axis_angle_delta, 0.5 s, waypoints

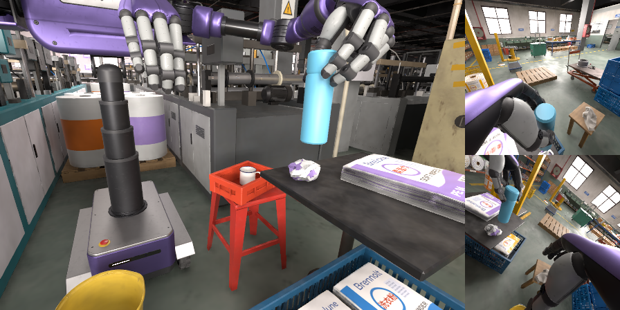R 650 129 983, 0 0 -100, 100 0 0, 168, tips 26 -18 216, 37 182 218, 7 183 219, -22 184 213, -49 181 180. L 889 447 1012, -7 -55 -83, -99 16 -3, 57, tips 26 -37 218, 41 -119 219, 11 -121 219, -18 -75 98, -39 -74 89. Camera 1311 -7 993, -84 44 -31, 45 89 2

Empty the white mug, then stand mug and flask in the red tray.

right position: 0.0 0.0 0.0; rotation: 0.22 -0.93 -0.30 0.2
left position: -12.9 1.4 -1.4; rotation: -0.05 0.17 -0.99 11.7; gripper: 4.2; thumb: 0.4 -3.0 -0.6; index: -0.2 1.5 -0.4; middle: 0.0 1.4 -0.4; ring: 0.0 0.0 0.0; little: 0.1 0.0 0.0
